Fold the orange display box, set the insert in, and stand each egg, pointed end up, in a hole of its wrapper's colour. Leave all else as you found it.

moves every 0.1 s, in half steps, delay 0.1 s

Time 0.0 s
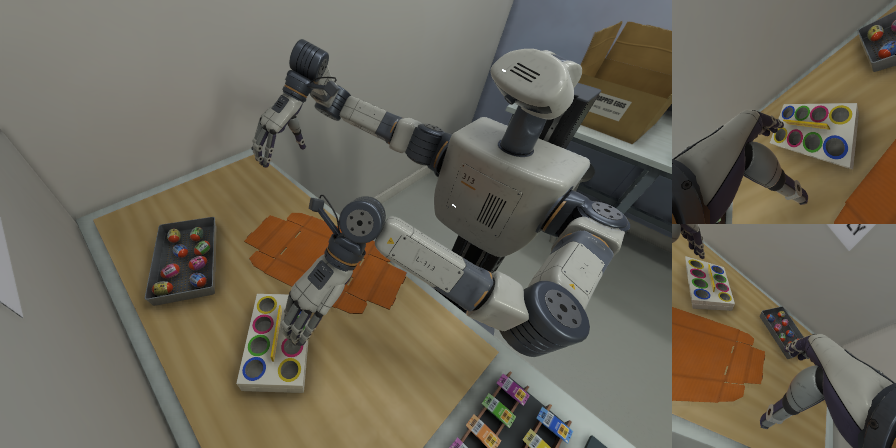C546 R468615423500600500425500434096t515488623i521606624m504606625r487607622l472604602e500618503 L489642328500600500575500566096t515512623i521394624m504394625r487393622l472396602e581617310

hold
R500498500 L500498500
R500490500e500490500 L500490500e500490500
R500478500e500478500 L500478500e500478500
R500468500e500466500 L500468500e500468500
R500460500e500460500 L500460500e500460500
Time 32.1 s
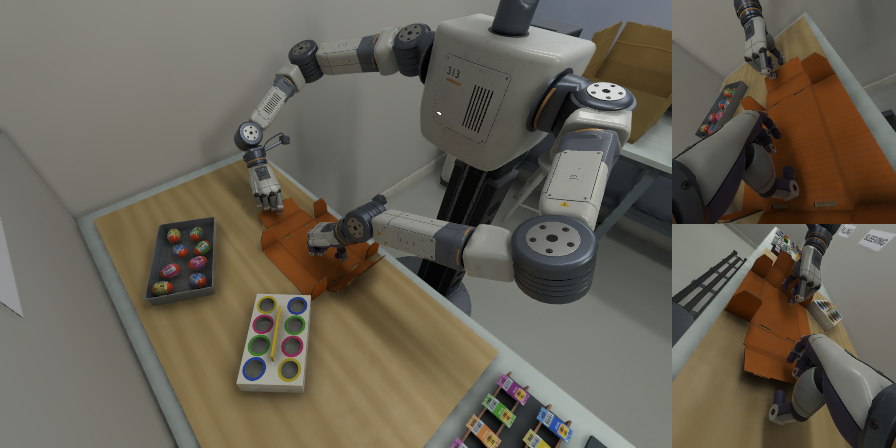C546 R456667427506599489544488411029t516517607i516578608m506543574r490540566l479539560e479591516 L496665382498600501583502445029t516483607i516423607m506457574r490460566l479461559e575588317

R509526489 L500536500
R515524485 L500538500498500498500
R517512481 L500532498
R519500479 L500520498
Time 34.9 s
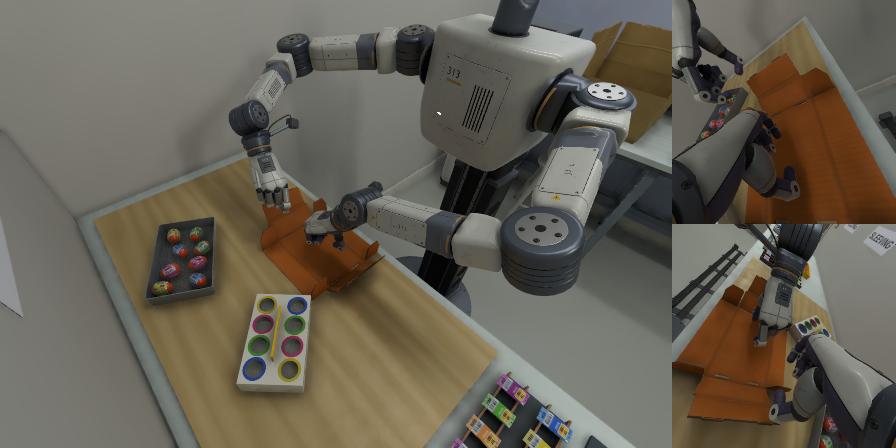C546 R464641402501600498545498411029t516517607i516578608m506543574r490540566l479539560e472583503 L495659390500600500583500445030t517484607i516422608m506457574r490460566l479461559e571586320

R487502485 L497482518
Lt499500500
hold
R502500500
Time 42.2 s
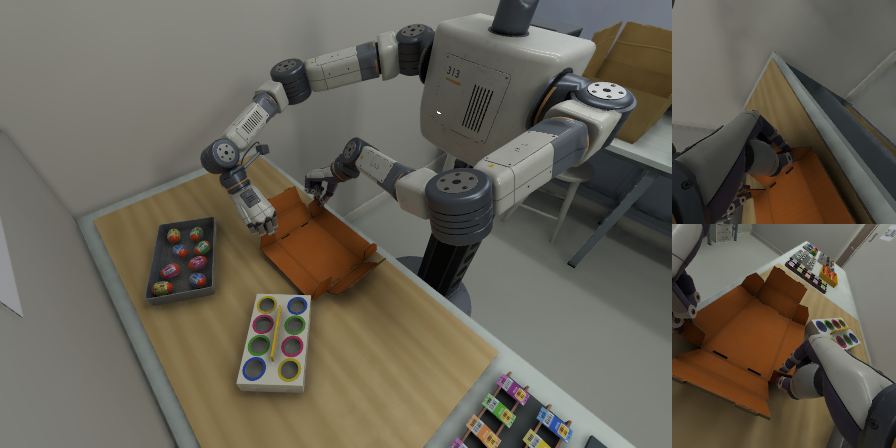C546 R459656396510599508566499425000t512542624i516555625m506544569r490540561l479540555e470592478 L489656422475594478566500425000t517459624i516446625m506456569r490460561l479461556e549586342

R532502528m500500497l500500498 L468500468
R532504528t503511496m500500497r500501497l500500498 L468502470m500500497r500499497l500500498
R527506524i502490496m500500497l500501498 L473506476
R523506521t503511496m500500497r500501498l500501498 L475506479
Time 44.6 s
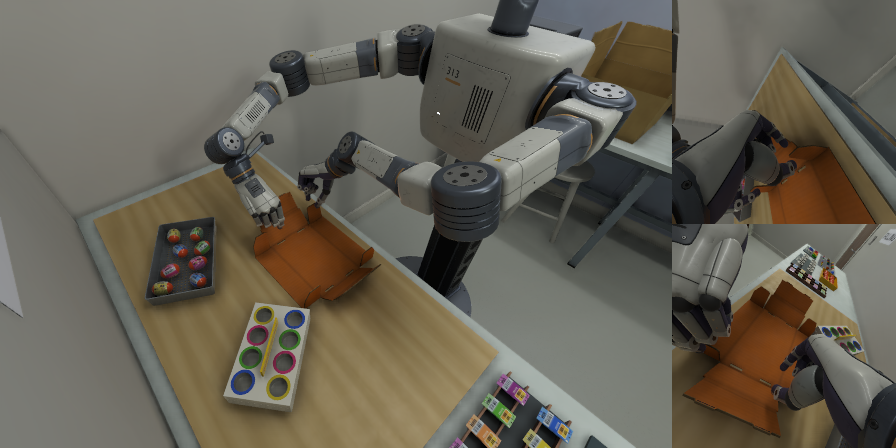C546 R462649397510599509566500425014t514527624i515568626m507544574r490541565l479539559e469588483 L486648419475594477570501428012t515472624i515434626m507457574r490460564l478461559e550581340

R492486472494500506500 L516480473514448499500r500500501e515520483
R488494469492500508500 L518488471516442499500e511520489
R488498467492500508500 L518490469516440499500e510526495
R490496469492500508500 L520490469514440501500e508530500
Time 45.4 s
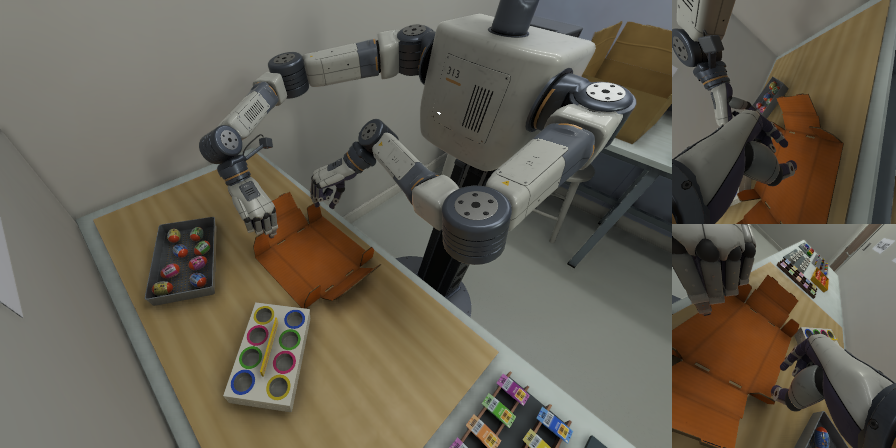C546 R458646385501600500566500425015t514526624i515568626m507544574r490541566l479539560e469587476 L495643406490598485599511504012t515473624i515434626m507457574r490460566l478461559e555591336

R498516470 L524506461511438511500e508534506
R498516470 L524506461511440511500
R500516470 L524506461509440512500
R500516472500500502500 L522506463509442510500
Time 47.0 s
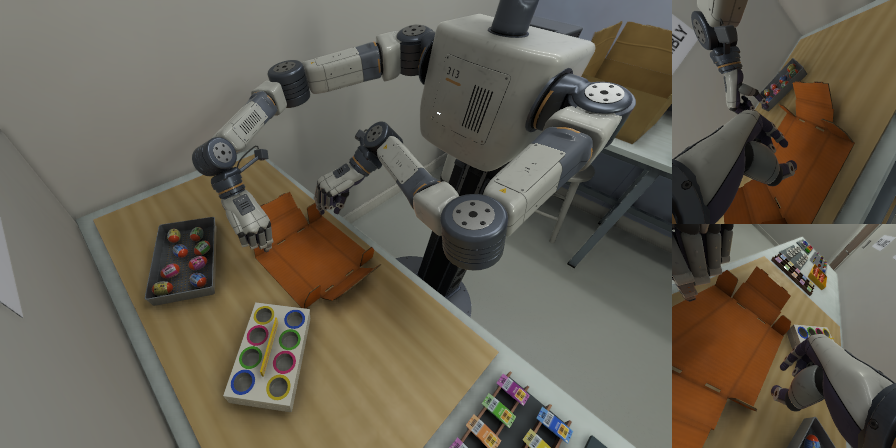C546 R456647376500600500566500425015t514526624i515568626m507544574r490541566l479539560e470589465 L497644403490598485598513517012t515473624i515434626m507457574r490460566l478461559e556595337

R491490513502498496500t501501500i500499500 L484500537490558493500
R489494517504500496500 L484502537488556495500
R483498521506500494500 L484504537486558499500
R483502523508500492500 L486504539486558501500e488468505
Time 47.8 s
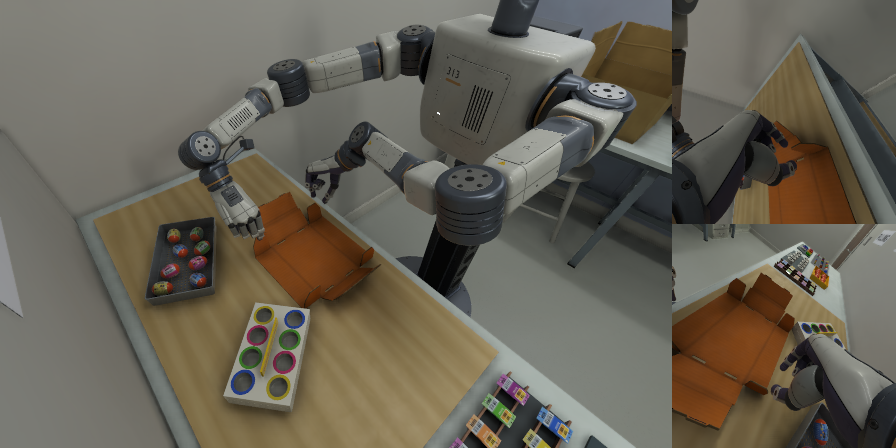C546 R451645384508599507566500425014t515527624i515567626m507544574r490541566l479539560e470588465 L490645418479595477579503438012t515473624i515434626m507457574r490460566l478461559e551582339

R493518512 L493518516494528500500
R496526506 L496526508498514500500
R498528502 L500528502
R502518500 L502520500500500500500
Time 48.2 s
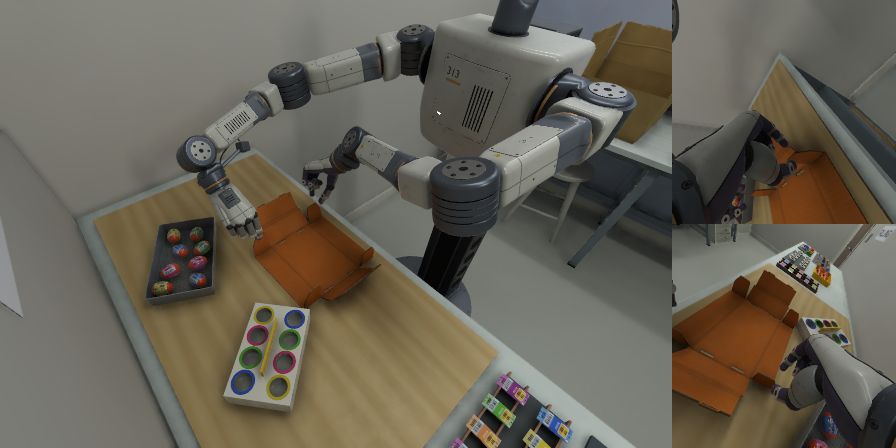C546 R449649387510599509566500425014t515527624i515567626m507544574r490541566l479539560e471589464 L489649422474594477566500425012t515473624i515434626m507457574r490460566l478461559e549580341

hold
R500500500
hold
R500504498 L500502500
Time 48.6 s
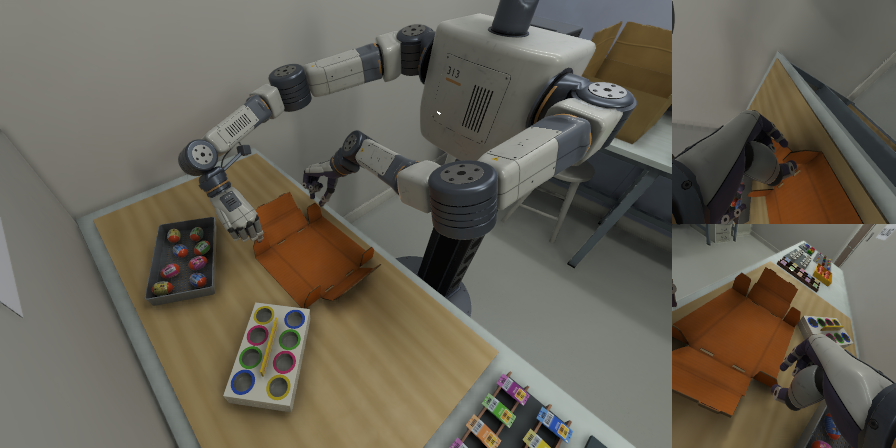C546 R450651387510599509566500425014t515527624i515567626m507544574r490541566l479539560e471590463 L489651422474594477567500425012t515473624i515434626m507457574r490460566l478461559e549582341

R500518498e499500490 L500518500
R502534498 L500534500
R502542498 L500542498
R502540498 L500540498
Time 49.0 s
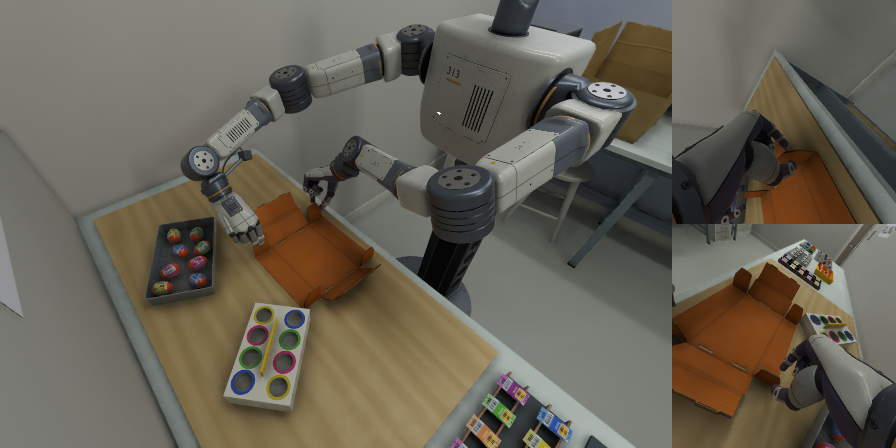C546 R450656386510599509567500425014t515527624i515567626m507544574r490541566l479539560e471591462 L489656422474594477567500425012t515473624i515434626m507457574r490460566l478461559e549584342

R502526500 L502526500
hold
L500500500
R500500500t500504500i500494500 Lt500495500i500506500
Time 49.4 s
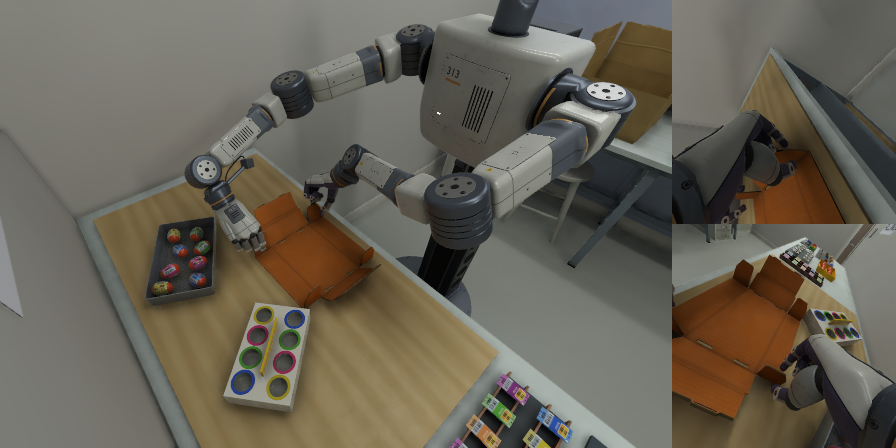C546 R450660386510599509566500425014t515527624i515567626m507544574r490541566l479539560e472594461 L489660422474594477567500425012t515473624i515434626m507457574r490460566l478461559e550588342

hold
Rt500504500i501494500 Lt500495500i500506500
Rt500504500i501494500 Lt500495500i501506500
Rt500504500i501494500 Lt500496500i501506500
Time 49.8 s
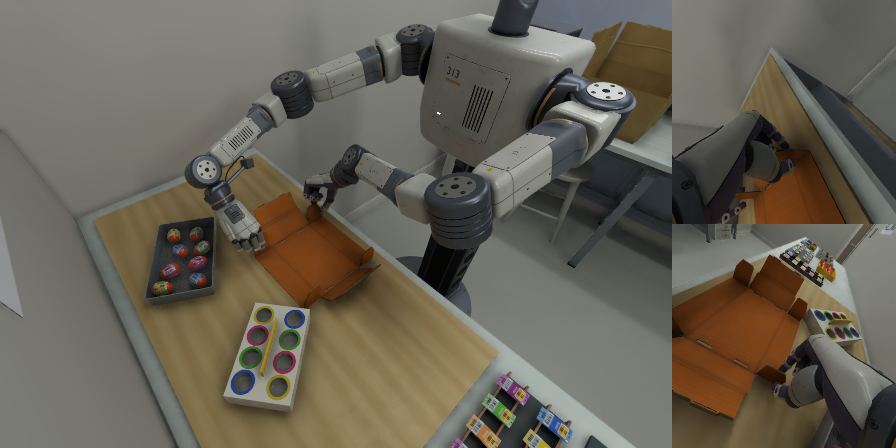C546 R450660386510599509566500425007t515531624i516561626m507544574r490541566l479539560e473594461 L489660421474594477567500425004t515468624i515440626m507457574r490460566l478461559e550588342

Rt499504500i500494500 Lt500496500i501506500
Rt499504500i500493499 Lt500495500i501506500
Rt500504500 Lt500495500i501505499
Rt500504500 Lt500495500
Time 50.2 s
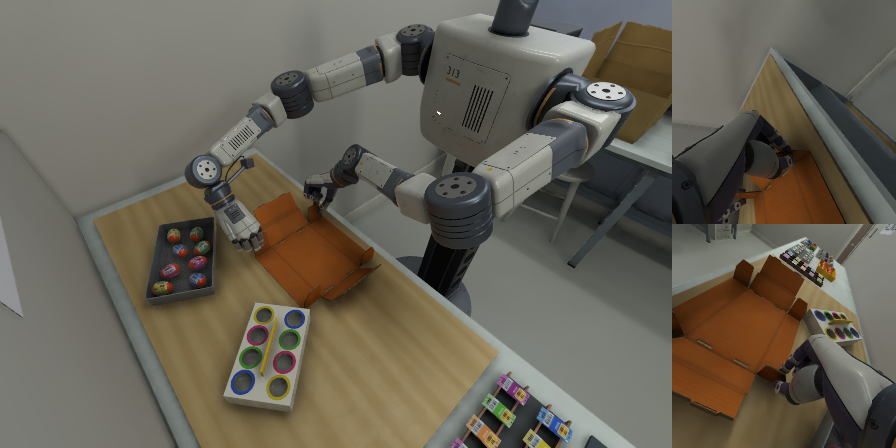C546 R450660386510599509566500425000t515536624i516554626m507544574r490541566l479539560e473594461 L489660421474594477567500425000t515462625i517446626m507457574r490460566l478461559e550588342

Rt500501500 Lt500497499i500505499
Rt500506498i501493498m500500499l500500499 Lt501491496i502511496m500499498r500499499l501499499
Rt501512496i502486495m500500497r500500497l500500497 Lt502485494i503518493m500500497r500500497l501500497
R500498500t502516493i503482492l501500497 Lt502483493i503518492m500500497
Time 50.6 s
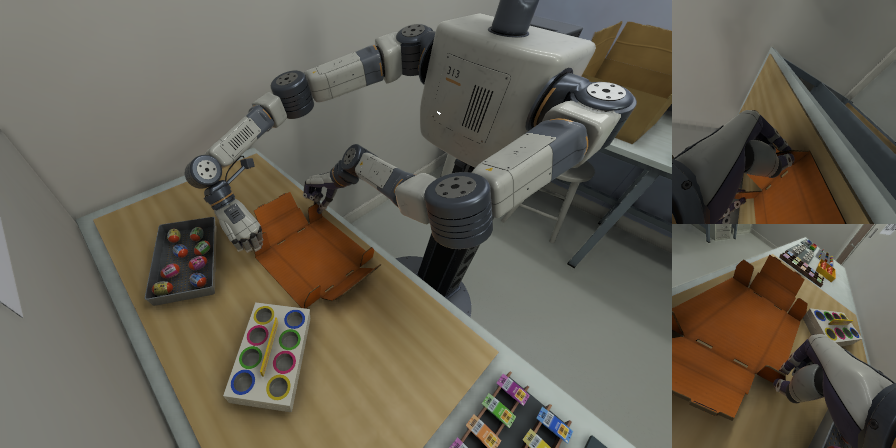C546 R450660386510599509566500425000t515537624i517552626m507544574r490541566l478539559e473594461 L489660421474594477567500425000t515461624i517448626m507456573r490460565l479461559e550588342

R504492502t502516494m500500497r500500497 L500492494m500500497r500500497l501500497
R508486504t502517494i503483493m500500497r500500497l501501498 L499486490m500500497r500500497l501500497
R508488504m500500497l501501498 L497488490m500500497
Rm500500497r500500497l500500498 Lm500500497r500500497l500500498
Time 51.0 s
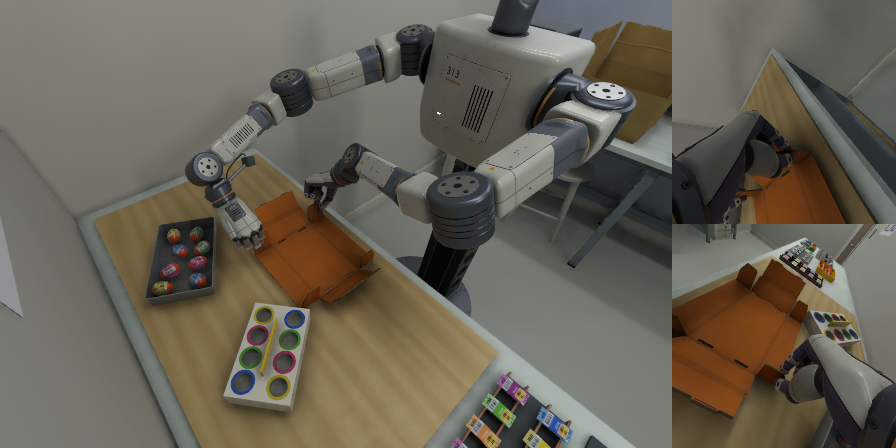C546 R451658386510599509566500425000t516538624i518551626m507544570r490541562l479540556e472593462 L489658420474594477566500425000t516461624i519448626m507457569r490460561l479461555e550587341

Rm500500497r500500497l500500498
Lm500500497r500499497l500499498
R502500502m500500497r500501497l500501498 L498498496
R508496508 L491496490
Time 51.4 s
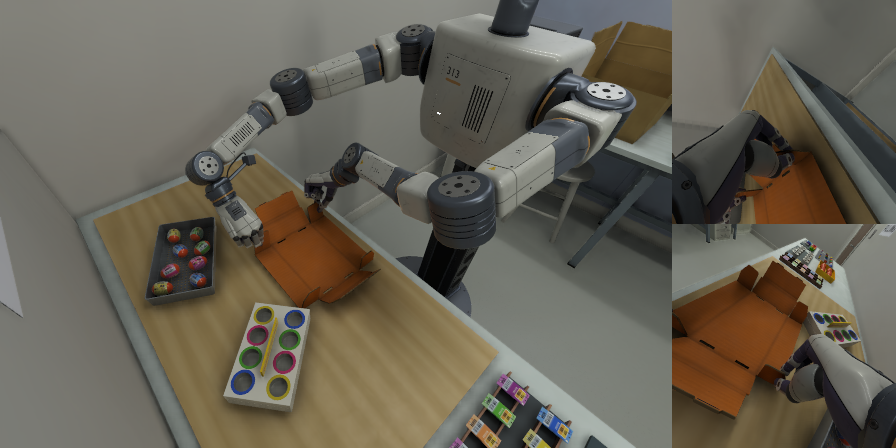C546 R451658387510599509566500425000t515538624i517551625m507544567r490540559l479540553e472593463 L489658420474594477566500425000t516461624i519448626m507456566r491460558l479460553e550587341

R515492513m500500497l500501498 L485492485m500499498r499499499l500499499
R517492515m500501498r499501499 L479490483e500480494
R519494515 L479492481
R519496515 L481494481i501517493m500499499r500499499l500499499
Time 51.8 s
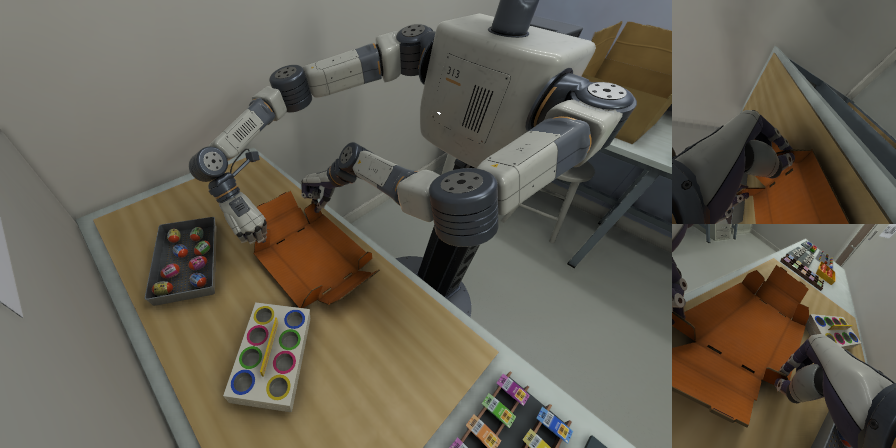C546 R453656389510599509566500425000t513538624i517551625m507545563r490542557l478541551e471592467 L487657418475594478566500425000t517461624i519449626m507456563r490459557l479459552e550585340

R517498515 L483496481
R513500511t505516494r500501499 L487496487
hold
L494500494
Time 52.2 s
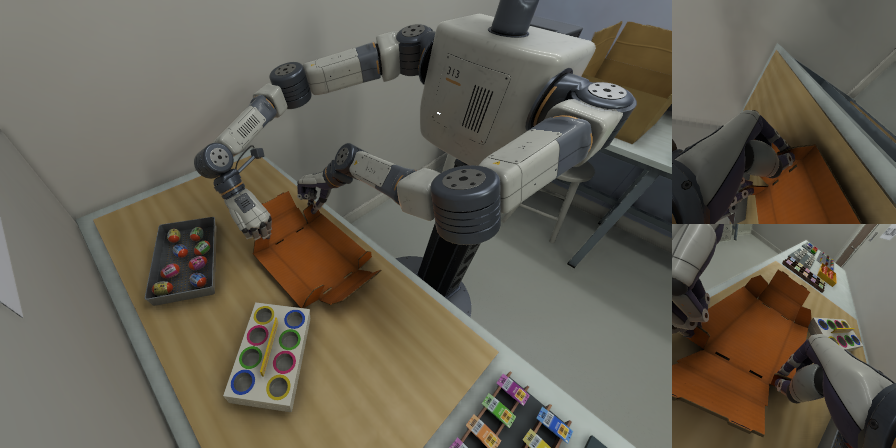C546 R456656391510599509566500425000t513538624i517551625m507545563r490542556l478541551e470592471 L484656416475594478566500425000t517460624i516448626m507455563r490458556l478458551e550583340

hold
hold
Rt506517494
hold
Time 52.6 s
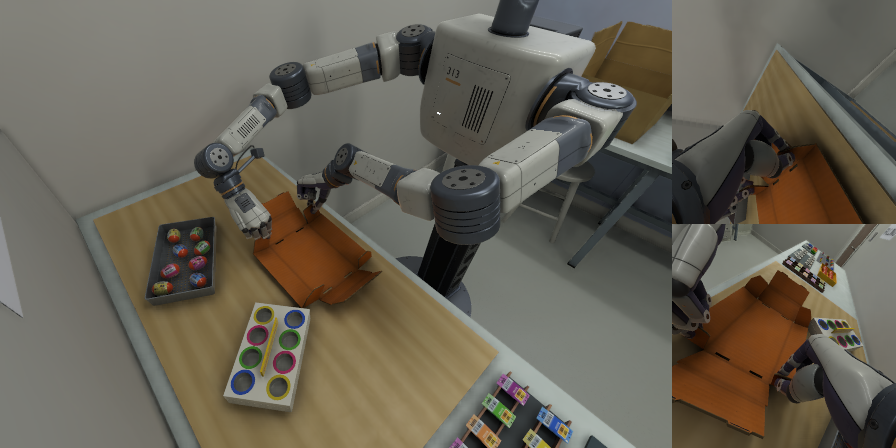C546 R456656391510599509566500425000t513538624i517551625m507545563r490543556l478541551e470592472 L484656416474594478566500425000t517460624i516448626m507455563r490458556l478458551e550583340

hold
Lt498484494r500499500
hold
hold
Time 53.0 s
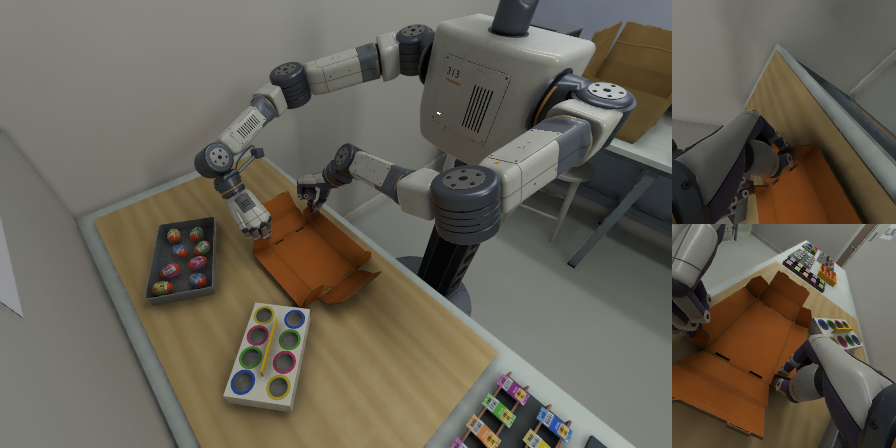C546 R456656391510599509566500425000t515538624i517551625m507545563r490543556l478541551e470592472 L484656416474594478566500425000t517460624i517448626m507455563r490458556l478458551e550583340

hold
hold
hold
hold
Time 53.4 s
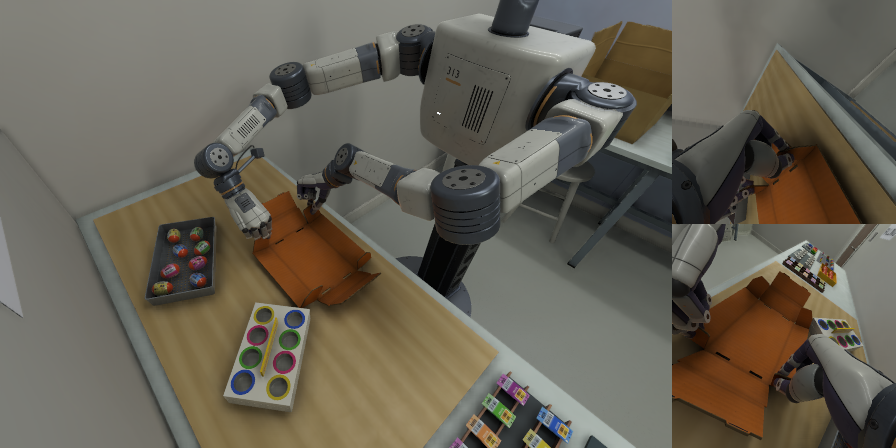C546 R456656391510599509566500425000t515538624i517551625m507545563r490543556l478541551e470592472 L484656416474594478566500425000t516461624i517448626m507455563r490457556l478458551e550583340

hold
hold
hold
hold
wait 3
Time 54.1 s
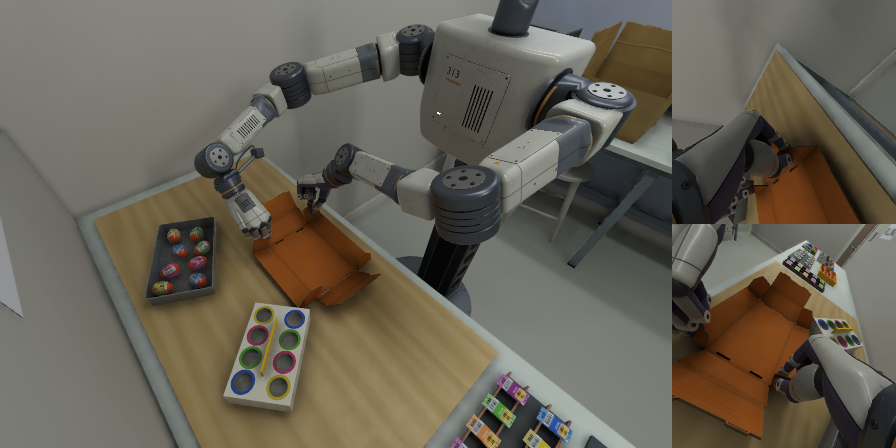C546 R456656391510599509566500425000t515538624i517551625m507545563r490543556l478541551e470592472 L484656416474594478566500425000t515461624i517448626m507455563r490457556l478458551e550583340

hold
hold
hold
hold
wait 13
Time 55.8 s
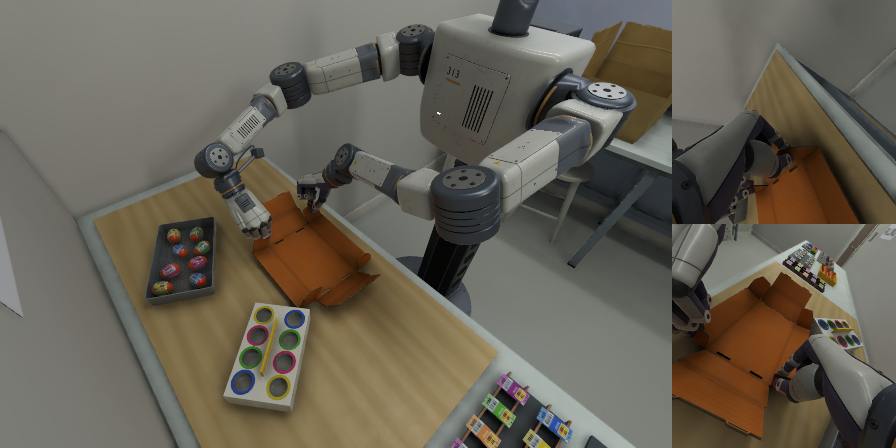C546 R456656391510599509566500425000t515538624i517551625m507545563r490543556l478541551e470592472 L484656416474594478566500425000t515461624i517448626m507455563r490457556l478458551e550583340

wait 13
Rt503517494
hold
hold
hold
hold
hold
hold
hold
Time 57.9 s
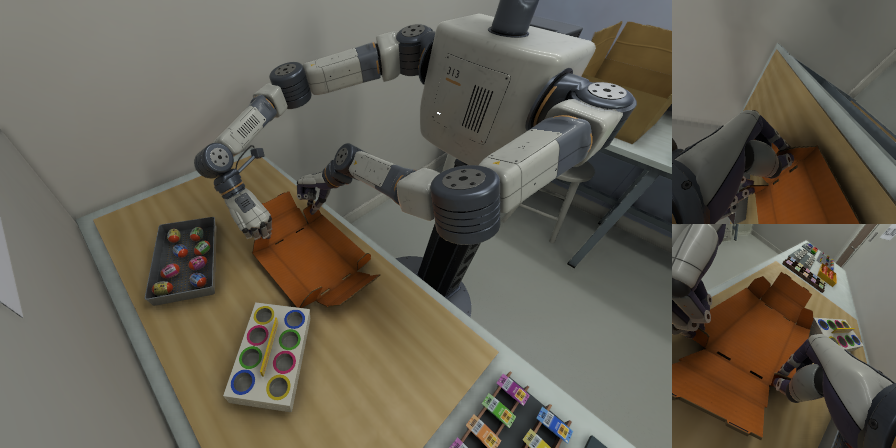C546 R456656391510599509566500425000t515538624i517551625m507545563r490543556l478541551e470592472 L484656416474594478566500425000t515461624i517448626m507455563r490457556l478458551e550583340

hold
hold
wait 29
Lt502484494
hold
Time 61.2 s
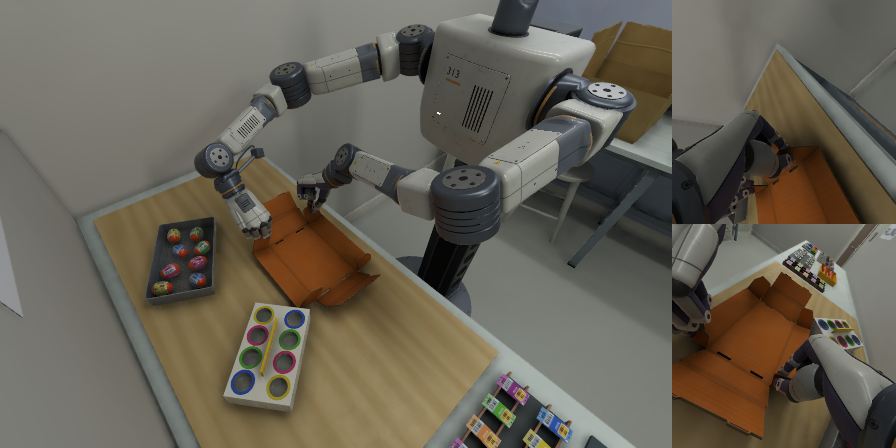C546 R456656391510599509566500425000t515538624i517551625m507545563r490543556l478541551e470592472 L484656416474594478566500425000t515461624i517448626m507455563r490457556l478458551e550583340

hold
hold
hold
hold
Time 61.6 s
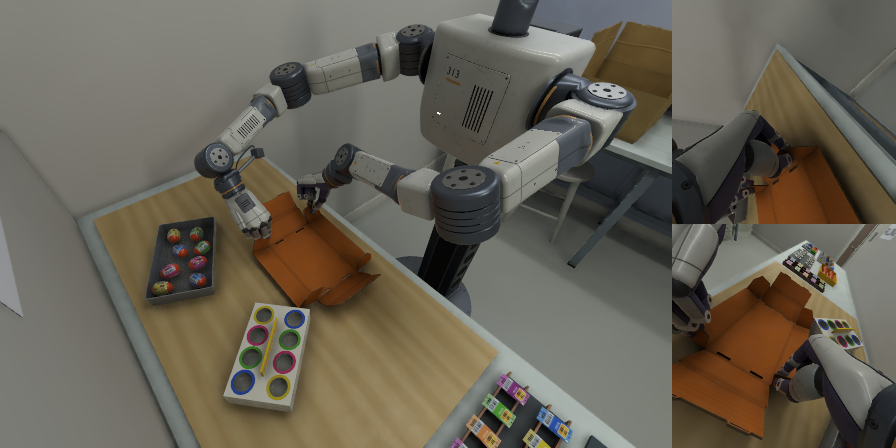C546 R456656391510599509566500425000t515538624i517551625m507545563r490543556l478541551e470592472 L484656416474594478566500425000t516461624i517448626m507455563r490457556l478458551e550583340

hold
hold
Rt503516494i503484494 Lt500485494
R500504500t501508497i501492497 L498504498t500493497i501508497
R496508498t500499500i500501500 L500506500t500501500i500499500
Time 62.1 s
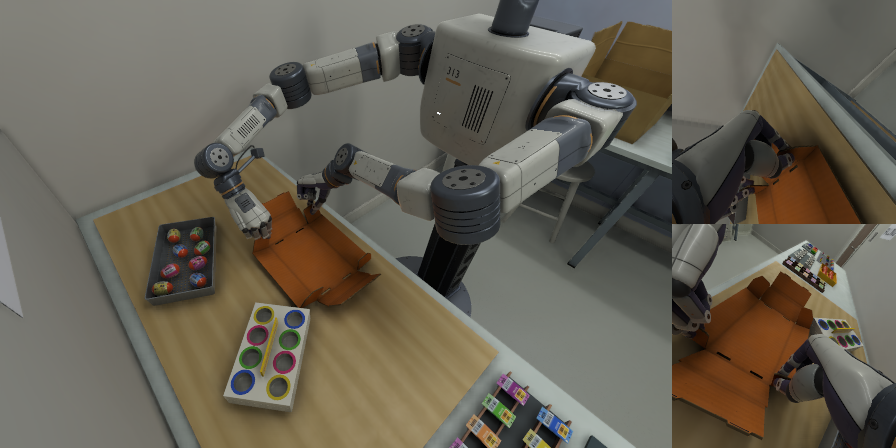C546 R456656391510599509566500425000t515538624i517551625m507545563r490543556l478541551e470592472 L484656416474594477566500425000t516461624i517449626m507455563r490457556l478458551e550583340

R494510498502500496500t500498500i499503500 L502508502t500502500i500497500
R494510498t501496500i500504500 L502508504t500504500i500496500
Rt501491500i499512500m500500502r500499502l500499502 L502506504t500511500i499487499m500500502r500501502l500501502
Ri499511500m500497504r500499504l500499503 Lt499515500i498483499m500502506r500503503l500501503
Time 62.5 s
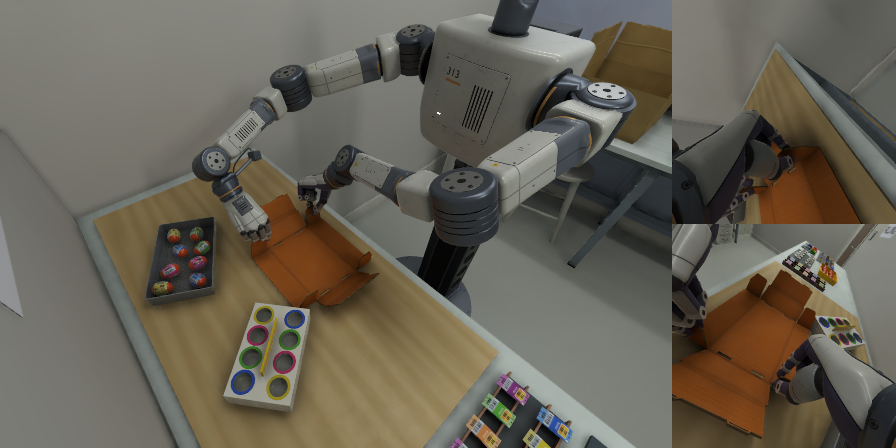C546 R455657390512599510566499425000t515535624i516554625m507545563r490543556l478541551e471593469 L485657417474594477567500425000t516464624i517445626m507455563r490457556l478458551e550584340

Rt500497500i499507500m500499507r500497505l501497504 Lt499510500i498487500m500501504r500502506l501502506
Rt500501500m500500503r500499506l501499505 Lm499501507r500501504l500501504
Rm500500502r500500504 Lr500500503l500500503
Rm500500502r500500504l500500503 Lm500499504r500500502l500500502
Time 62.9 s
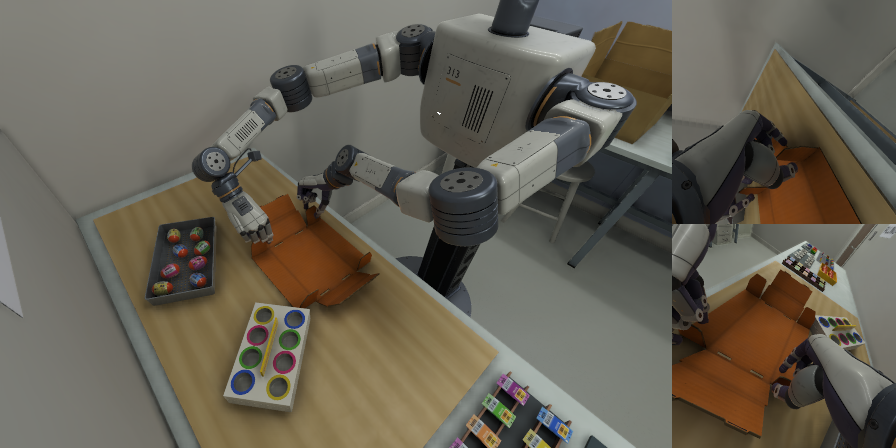C546 R455657390512599509566499425009t515530624i515563626m507544569r490540562l479539556e471593469 L485657417474594477567500425018t515476624i515430625m506457569r490460562l478460556e550585340

R498500498r500500502 L502500500m500500502r500500502
R487498485496502500500r500500502l500500502 L510498503502502498500i500501500m500500502r500500502
R476496471494502500500m499500502 L520496507506502494500m500500502r500500502l500500501
R470496464492502500500r500500501 L524494507508502492500m500500502r500500502
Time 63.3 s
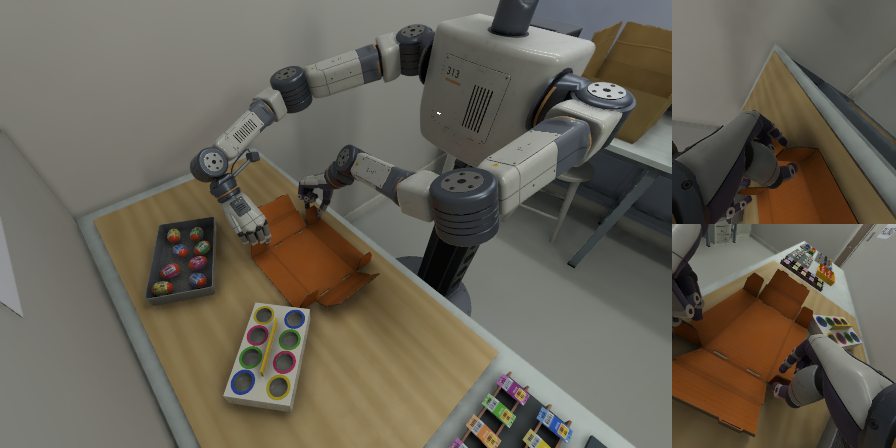C546 R453657388512599507566498425008t515530624i515563625m507543571r490540565l478539559e471593468 L486657418475594478566500425018t515476624i515430625m506457573r490460564l478460558e550584340

R470494462492502500500m500500502 L524494507506502494500
R468494462492504500500m500500502 L525494509506502494500l501501501
R470494466492504502500m500500502 L523494509506502494500
R481498479 L514496505504502494500
